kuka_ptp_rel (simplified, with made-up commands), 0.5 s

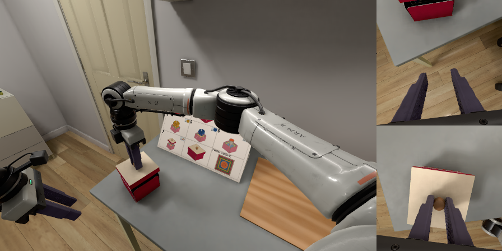R joints 90 11 -90 59 -90 90 -55, 574 -74 129, 0 0 -100, -97 -22 0, 21. L joints 77 41 -81 90 90 -73 -30, 528 132 92, 8 -33 -94, -97 -23 0, 44. Torso joints 362. Base. Camera 147 -44 550, 72 -41 -56, -50 -87 0

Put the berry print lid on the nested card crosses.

R: PTP_REL {A1 -0.42, A2 -0.96, A3 0.52, A4 -3.84, A5 1.09, A6 0.60, A7 -2.87}
R: GRIP(19.6)
L: PTP_REL {A1 -0.02, A2 0.01, A3 0.01, A4 -0.04, A5 0.02, A6 0.01, A7 -0.06}
